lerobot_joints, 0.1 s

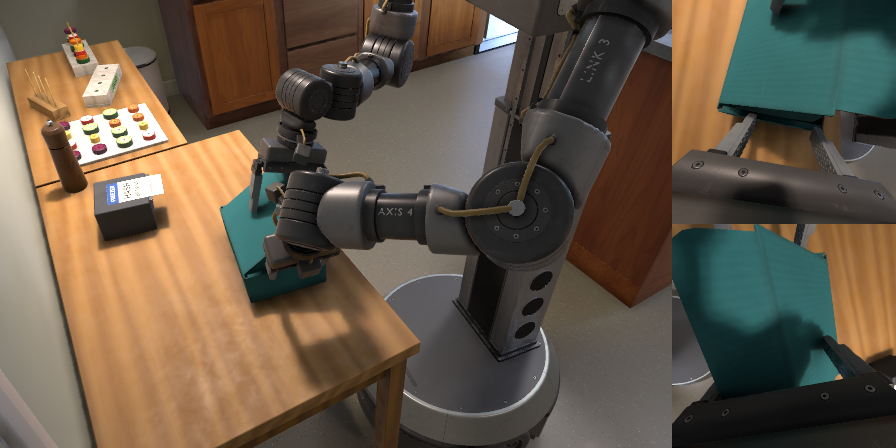R joints 6 0 -42 101 24 -86 -72, 440 -29 96, 31 14 -94, 95 -1 31, 102. L joints 40 27 -64 82 -62 -18 30, 460 104 70, -1 -48 -88, -100 2 0, 76. Torso joints 858. Base. Camera 626 726 707, -27 -71 -65, -93 37 -2
{"right_j1.pos": 6.4, "right_j2.pos": -0.2, "right_j3.pos": -41.7, "right_j4.pos": 100.6, "right_j5.pos": 23.8, "right_j6.pos": -86.2, "right_j7.pos": -72.3, "right_grip.pos": 93, "left_j1.pos": 40.3, "left_j2.pos": 27.3, "left_j3.pos": -63.8, "left_j4.pos": 82.5, "left_j5.pos": -61.9, "left_j6.pos": -18.1, "left_j7.pos": 30.2, "left_grip.pos": 69, "t1.pos": 858.0, "forward.pos": 0.0, "left.pos": 0.0, "turn_left.pos": 0.0}

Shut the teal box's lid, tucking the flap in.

{"right_j1.pos": 7.4, "right_j2.pos": 0.0, "right_j3.pos": -43.5, "right_j4.pos": 100.8, "right_j5.pos": 24.4, "right_j6.pos": -93.3, "right_j7.pos": -70.4, "right_grip.pos": 100, "left_j1.pos": 40.2, "left_j2.pos": 25.9, "left_j3.pos": -65.0, "left_j4.pos": 79.6, "left_j5.pos": -61.0, "left_j6.pos": -18.7, "left_j7.pos": 28.3, "left_grip.pos": 69, "t1.pos": 856.9, "forward.pos": 0.0, "left.pos": 0.0, "turn_left.pos": 0.0}
